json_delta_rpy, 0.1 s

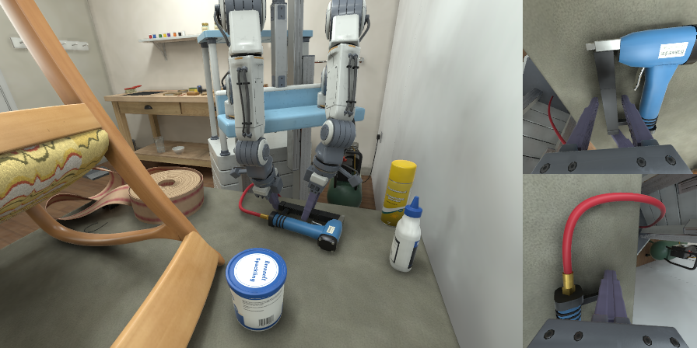R 534 -173 23, -34 37 -86, -58 64 50, 0. L 603 -101 22, -19 -17 -97, 67 -75 0, 43. Camera 1127 -414 417, -86 29 -41, 33 94 -4

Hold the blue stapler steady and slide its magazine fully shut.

{"left": {"grip": 0.55}}
